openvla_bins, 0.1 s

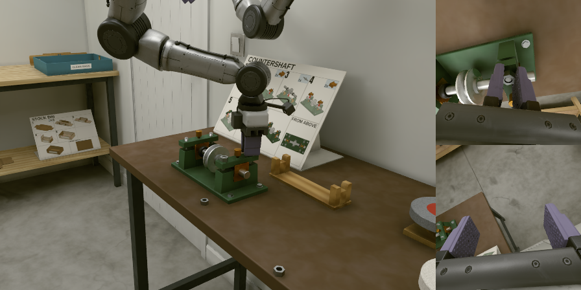R -108 -517 1356, -75 67 1, -27 -33 91, 94. L 80 9 955, -1 94 35, 20 34 -92, 16. Base. Camera 437, 2 -94 -34

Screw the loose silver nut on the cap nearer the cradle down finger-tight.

128 128 128 128 128 128 255 128 128 128 128 128 128 84 128 128 128
